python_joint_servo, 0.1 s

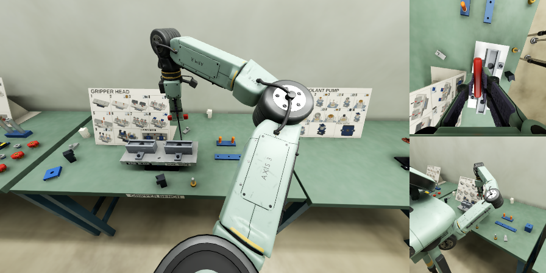R joints 35 117 -77 87 -63 103 140, 718 125 238, 0 0 -100, -99 -14 0, 15. Torso joints 620. Base. Head 1 41. Camera 240 2 538, 76 2 -65, 2 -100 0
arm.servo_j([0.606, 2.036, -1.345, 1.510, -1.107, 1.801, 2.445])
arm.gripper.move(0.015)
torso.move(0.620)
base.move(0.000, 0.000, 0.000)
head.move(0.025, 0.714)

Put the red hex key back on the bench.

arm.servo_j([0.651, 2.035, -1.333, 1.514, -1.106, 1.809, 2.417])
arm.gripper.move(0.000)
